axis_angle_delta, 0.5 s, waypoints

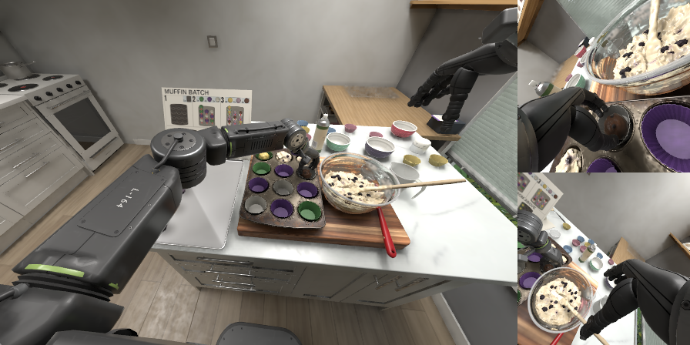R 477 -278 1292, 0 0 -100, 100 0 0, 81, tips 13 -10 103, 18 89 104, 3 90 105, -11 90 102, -24 88 86. L 616 -120 999, 0 0 -100, -61 79 0, 40, tips 12 -13 104, 20 -66 105, 5 -65 105, -9 -36 48, -18 -34 44. Base. Camera 136 6 1439, 71 8 -70, 11 -99 0

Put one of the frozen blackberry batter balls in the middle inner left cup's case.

right position: 0.0 0.1 0.0; rotation: -0.99 0.13 0.01 0.1
left position: -2.8 15.5 1.9; rotation: -0.20 0.51 -0.84 0.5; gripper: 7.2; thumb: 0.0 1.6 0.0; index: 0.0 -1.6 0.0; middle: 0.0 -1.7 0.0; ring: 0.0 0.1 0.6; little: 0.0 0.0 0.4
base: 0.0 0.0 0.0
